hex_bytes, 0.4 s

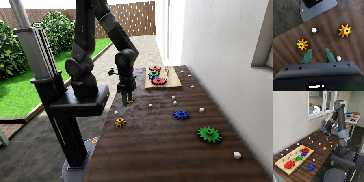R -80 400 668, -7 100 4, 39 -1 92, 44. Base. Camera 490, -4 46 89, 100 8 0

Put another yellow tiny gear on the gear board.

84E4B393C7DC81496B999800800800
